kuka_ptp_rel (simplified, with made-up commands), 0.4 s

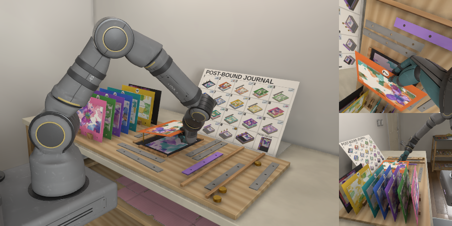R joints 42 25 10 108 50 58 48, 489 -73 917, 45 88 -16, 6 -21 -98, 0, tips 13 35 104, 18 43 105, 3 43 105. Torso joints 489. Base. Camera -279 -631 1254, 75 60 -28, 64 -77 5

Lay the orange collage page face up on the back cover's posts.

PTP_REL {A1 -0.07, A2 0.59, A3 0.11, A4 0.45, A5 0.42, A6 -0.81, A7 -0.81}
